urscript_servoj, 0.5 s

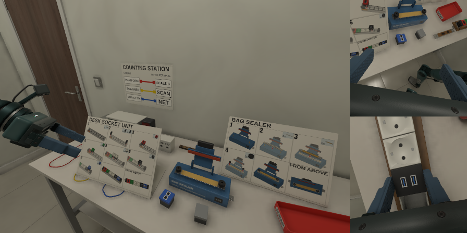R joints 84 117 -113 71 -59 71 -117, 116 -677 57, 15 27 -95, 87 -49 0, 48. L joints 59 58 -27 102 -68 90 -17, 455 225 342, 15 -74 -66, -89 -40 24, 110. Torso joints 401. Base. Camera 121 -8 563, 91 -8 -41, -9 -100 0
servoj([1.4664, 2.0490, -1.9768, 1.2409, -1.0353, 1.2448, -2.0424]) # right
rq_move(143) # right
servoj([1.0220, 1.0057, -0.4709, 1.7798, -1.1869, 1.5642, -0.2953]) # left
rq_move(0) # left
set_torso([0.401])
set_base([0.000, 0.000, 0.0000])

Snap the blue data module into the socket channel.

servoj([1.4610, 2.0510, -1.9631, 1.2424, -1.0319, 1.2591, -2.0397]) # right
rq_move(111) # right
